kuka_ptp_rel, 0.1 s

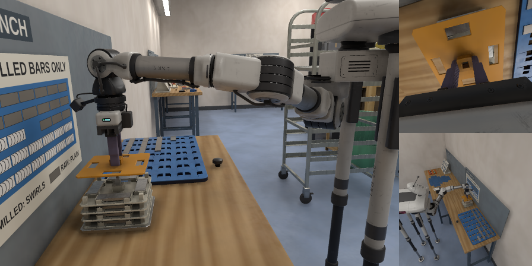R joints -64 109 93 66 71 95 -17, 779 308 153, 0 0 -100, 25 -97 0, 27. Torso joints 577. Base. Camera 462 926 377, 17 -95 -24, -99 -17 -3

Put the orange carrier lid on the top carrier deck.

PTP_REL {A1 0.06, A2 -0.05, A3 0.04, A4 0.03, A5 0.04, A6 -0.08, A7 -0.07}
GRIP(18.3)
